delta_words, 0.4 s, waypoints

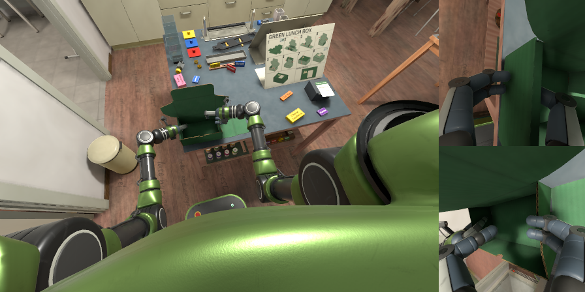R -44 733 485, -62 76 21, 78 61 10, 43, tips 0 -30 129, 12 29 131, -12 30 131. L -217 796 463, 23 78 59, 89 -41 19, 8, tips 0 13 129, 12 -11 129, -12 -15 128. Base. Camera 821, 0 91 41, 100 0 0

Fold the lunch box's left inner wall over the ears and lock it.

R down 8 near 1 tipleft 1 open 9t500500500i500511504m500505501 L left 4 down 5 tipnear 4 tipleft 21 close 8t500482486i500515490m500514494 B500500500
